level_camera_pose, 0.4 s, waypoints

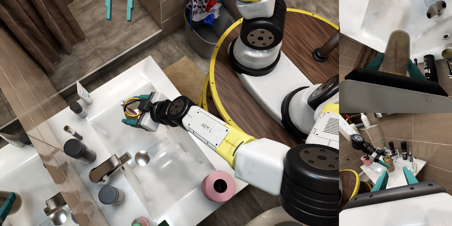R -153 722 539, -7 43 -90, -100 0 8, 51. L -122 873 286, -64 72 27, -40 0 -92, 74. Camera 974, 0 95 30, 100 0 0
R462681385493543410400500508051 L469718322436572527460500408074

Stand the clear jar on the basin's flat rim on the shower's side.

L454719339434572523467500405071
